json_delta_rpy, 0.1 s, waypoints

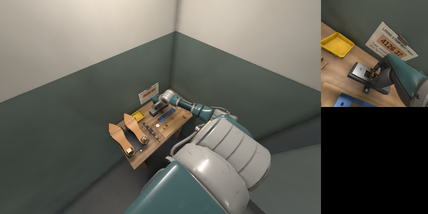R 499 -365 870, -1 0 -100, 100 -3 -1, 4, tips 15 32 124, 16 58 125, 7 45 63, -10 42 56, -22 42 51. Base. Head -42 55. Camera 106 -54 1581, 42 -38 -82, -67 -74 0

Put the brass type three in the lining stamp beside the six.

{"arm": {"position": {"x": 0.3, "y": -0.4, "z": -5.8}, "grip": 0.00, "thumb": {"thumb_x": 0.6, "thumb_y": 11.3, "thumb_z": -3.1}, "index": {"index_x": 2.1, "index_y": -9.7, "index_z": -2.9}, "middle": {"middle_x": 0.0, "middle_y": 0.0, "middle_z": -0.1}, "ring": {"ring_x": -0.2, "ring_y": 0.3, "ring_z": -0.3}, "little": {"little_x": 0.8, "little_y": -0.9, "little_z": 0.6}}, "base": {"forward": 0.0, "left": -0.2, "turn_left": 0.0}}
